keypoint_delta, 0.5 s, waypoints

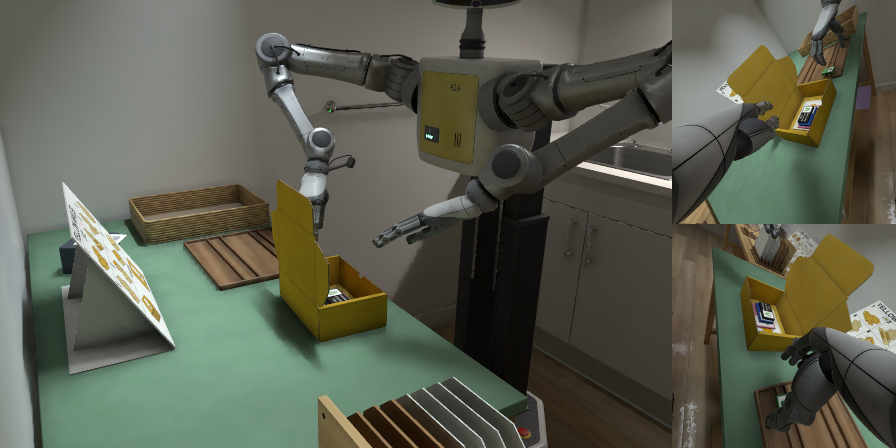R -51 488 1368, 0 100 -1, -23 0 -97, 84, tips 11 1 134, 25 101 136, 6 101 135, -11 102 131. L 189 418 997, -10 99 1, 96 10 -28, 40, tips 30 -104 101, 29 -155 105, 5 -166 110, -19 -156 105. Base. Camera 1396, 0 33 95, 100 0 0

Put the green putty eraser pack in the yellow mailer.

R476502524534499491462500513t500500500i500501500m500500500r500500500 L500500500496500501504500499t500500500i500500500m500500501 B500500500
